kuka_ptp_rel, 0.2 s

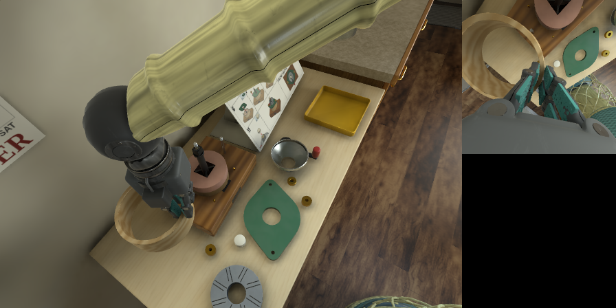R joints 139 1 42 84 -30 -67 101, 759 107 238, 0 -1 -100, -82 -58 1, 11. Torso joints 576. Camera 525 183 675, 41 -41 -82, -80 -58 -12

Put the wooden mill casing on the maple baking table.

PTP_REL {A1 -2.02, A2 -2.31, A3 -0.36, A4 0.63, A5 -0.33, A6 3.34, A7 1.74}
GRIP(6.3)
SET_torso({t1 -0.9})
